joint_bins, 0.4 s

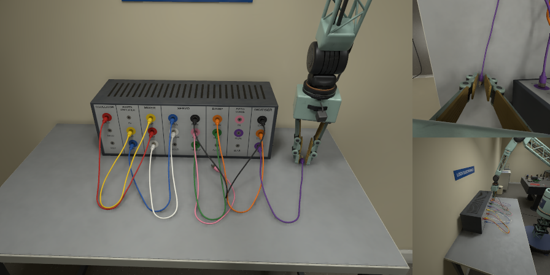R joints 3 51 108 -1 18 9, 792 -45 26, 5 -1 -100, 19 98 0, 22. Torso joints 236. Base. Camera -8 254 619, 84 2 -55, 3 -100 0

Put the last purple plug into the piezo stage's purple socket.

128 128 128 128 128 128 0 128 128 128 128
